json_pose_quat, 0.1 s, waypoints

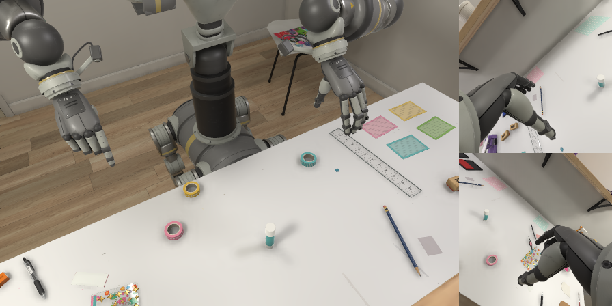R 467 -406 303, -2 8 -100, 100 4 -1, 47, tips 13 -2 104, 13 79 105, 5 37 62, -9 34 55, -18 33 50. L 597 26 282, 0 0 -100, -100 0 0, 81, tips 13 10 103, 18 -89 104, 3 -90 105, -11 -90 102, -24 -88 86. Camera 968 -379 711, -64 29 -71, 46 88 -6
{"right": {"position": [0.467, -0.406, 0.303], "rotation": [0.033, -0.693, -0.720, -0.022], "gripper": 0.047, "thumb": [0.013, -0.002, 0.104], "index": [0.013, 0.079, 0.105], "middle": [0.005, 0.037, 0.062], "ring": [-0.009, 0.034, 0.055], "little": [-0.018, 0.033, 0.050]}, "left": {"position": [0.597, 0.026, 0.282], "rotation": [0.000, 0.707, -0.707, 0.000], "gripper": 0.081, "thumb": [0.013, 0.010, 0.103], "index": [0.018, -0.089, 0.104], "middle": [0.003, -0.090, 0.105], "ring": [-0.011, -0.090, 0.102], "little": [-0.024, -0.088, 0.086]}}

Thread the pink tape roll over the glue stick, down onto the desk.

{"right": {"position": [0.475, -0.393, 0.259], "rotation": [0.081, -0.668, -0.738, -0.055], "gripper": 0.045, "thumb": [0.013, -0.001, 0.104], "index": [0.013, 0.077, 0.105]}, "left": {"position": [0.597, 0.026, 0.283]}}
